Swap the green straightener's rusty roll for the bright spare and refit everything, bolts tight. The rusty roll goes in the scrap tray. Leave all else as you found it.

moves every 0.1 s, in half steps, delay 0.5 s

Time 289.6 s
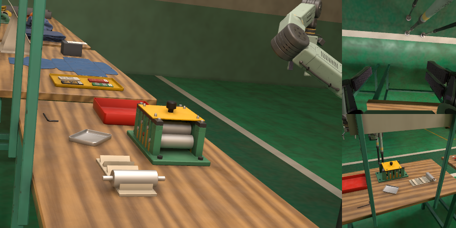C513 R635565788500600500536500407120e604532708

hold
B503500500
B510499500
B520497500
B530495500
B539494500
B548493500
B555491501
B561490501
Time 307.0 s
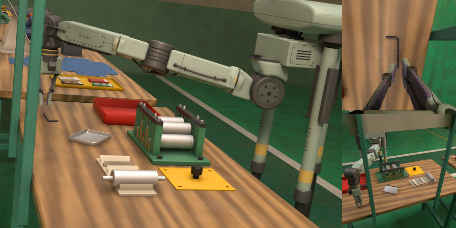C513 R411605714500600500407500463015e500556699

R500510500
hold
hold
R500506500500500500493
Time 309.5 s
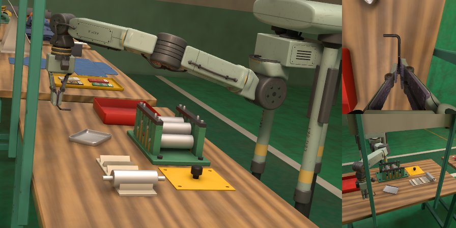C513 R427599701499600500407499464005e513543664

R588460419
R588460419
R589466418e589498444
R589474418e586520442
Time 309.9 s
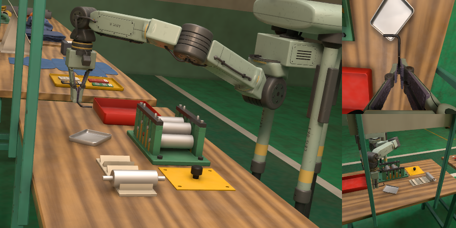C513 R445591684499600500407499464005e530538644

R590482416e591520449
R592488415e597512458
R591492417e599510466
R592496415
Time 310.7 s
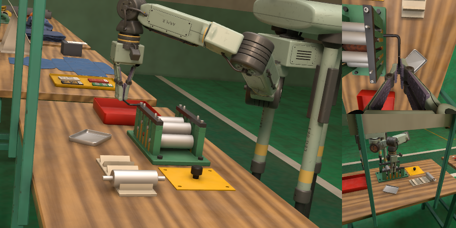C513 R482580650499600500407499464005e570537622

R592504415e591522500
R589510418e584524503
R581536427e577534504
R565568441e568524510
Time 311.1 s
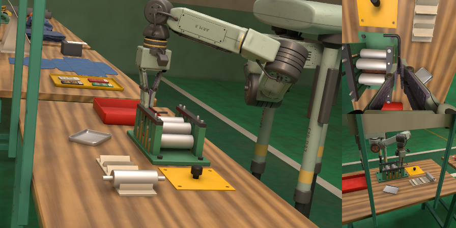C513 R502579633499600500407499464005e592539620

R544588457e554516511
R528586472
R515574486
R508562495
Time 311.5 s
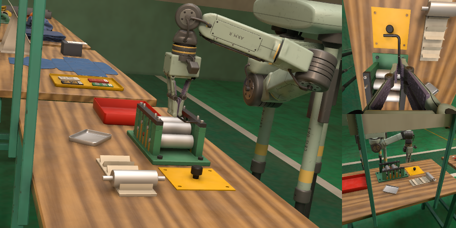C513 R521580616499600500407500464005e610544620

R501536498
R499516502
hold
hold
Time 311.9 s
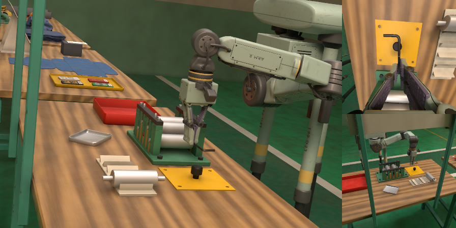C513 R529598608500600500407500464005e618550621

hold
hold
hold
R500504500
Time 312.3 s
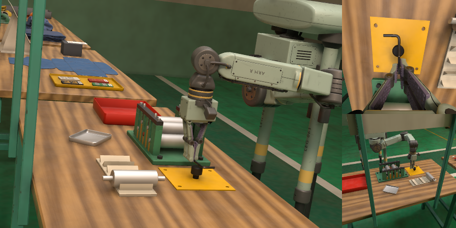C513 R530605607500600500407500464005e619552621

R500510500
R500510500
R500504500500500500511
hold
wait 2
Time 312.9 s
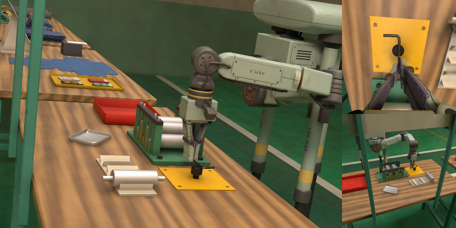C513 R530605607500600500407500464005e619552621

R500500500502500501500
R501504498510500503500
R503508499518500506500
R504512500523500509500
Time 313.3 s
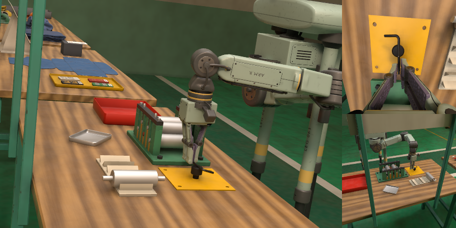C513 R530606607500600500407500464014e619553621

R503510499521500508500
R503506499513500505500
hold
R499500502502500501500
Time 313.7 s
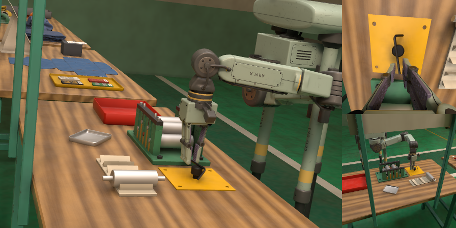C513 R530606607498600504407500464017e620555620

R500500500500500500491
R500500500
hold
hold
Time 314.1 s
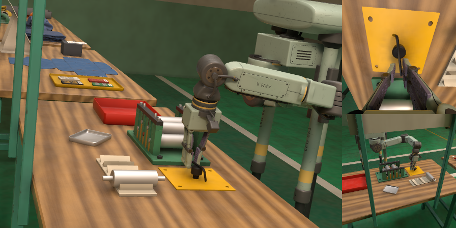C513 R530608607494598516407500464017e621559620

hold
hold
hold
hold
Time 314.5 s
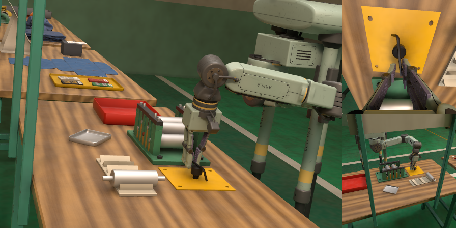C513 R530608607494598516407500464009e621559620

R500500500500500500494
hold
hold
hold
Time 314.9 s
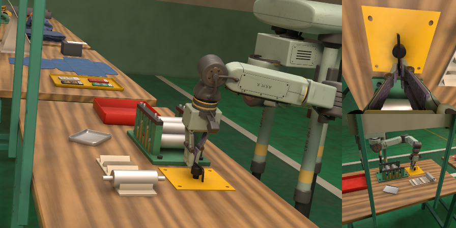C513 R530608607494598516407500464006e621559620

hold
hold
hold
hold
